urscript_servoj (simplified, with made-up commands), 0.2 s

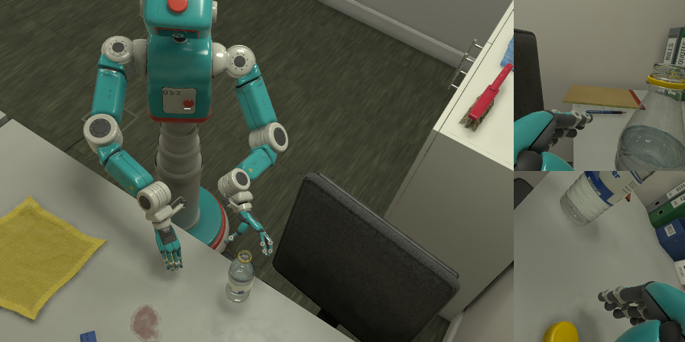R joints 82 14 -85 59 60 -48 27, 491 -8 791, 1 1 -100, 90 43 1, 63, tips 10 -8 81, 14 69 82, 3 70 83, -8 70 80, -19 69 68. L joints 52 27 -41 88 -13 -65 127, 532 162 879, 83 -30 -48, -40 -91 -12, 63, tips 10 20 75, 14 -80 77, 3 -82 76, -8 -81 74, -20 -80 59. Torso joints 268. Camera 1154 13 2029, -59 13 -80, 7 99 11
right: servoj([1.4247, 0.2368, -1.4827, 1.0282, 1.0388, -0.8416, 0.4790])
right: rq_move(0)
right: set_thumb([0.010, -0.008, 0.081])
right: set_index([0.014, 0.069, 0.082])
right: set_middle([0.003, 0.070, 0.083])
right: set_ring([-0.008, 0.070, 0.080])
right: set_little([-0.019, 0.069, 0.068])
left: servoj([0.9029, 0.4791, -0.7202, 1.5361, -0.2197, -1.1262, 2.2199])
left: rq_move(0)
left: set_thumb([0.010, 0.020, 0.075])
left: set_index([0.014, -0.080, 0.077])
left: set_middle([0.003, -0.082, 0.076])
left: set_ring([-0.008, -0.081, 0.074])
left: set_little([-0.020, -0.080, 0.059])
set_torso([0.268])

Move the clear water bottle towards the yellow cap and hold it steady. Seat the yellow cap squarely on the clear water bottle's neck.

right: servoj([1.3933, 0.2010, -1.4845, 0.9538, 1.0438, -0.8074, 0.4438])
left: servoj([0.9664, 0.3767, -0.7288, 1.3028, -0.2907, -1.0165, 2.2684])
left: set_thumb([0.010, 0.021, 0.074])
left: set_index([0.014, -0.082, 0.074])
left: set_middle([0.003, -0.081, 0.076])
left: set_little([-0.020, -0.079, 0.059])
